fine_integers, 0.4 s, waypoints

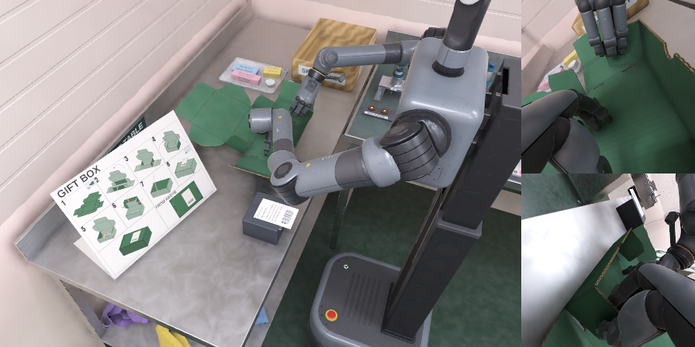R 460 -299 57, 39 1 -92, -3 100 0, 0, tips 17 37 123, 24 53 124, 6 53 123, -13 48 121. L 523 -147 17, 2 -1 -100, -24 97 -1, 80, tips 16 4 123, 28 -93 125, 6 -93 124, -17 -95 121. Base. Camera 126 924 1099, 25 -63 -74, -93 -37 0
46034,-29891,5738,-366,27430,41,0,1747,3738,12309,2399,5267,12436,560,5265,12339,-1267,4826,12116,52334,-14717,1664,-3859,31032,-182,8041,1600,358,12347,2783,-9345,12491,560,-9320,12389,-1695,-9548,12096,0,0,0

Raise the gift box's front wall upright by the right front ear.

47984,-30007,3718,-392,28334,-1,0,1690,4536,12107,2397,4746,12314,560,5152,12366,-1279,4667,12042,52295,-14291,-244,-3852,31146,-191,7739,1694,-65,12422,2779,-9396,12488,560,-9496,12490,-1720,-9527,12098,0,-1,-4
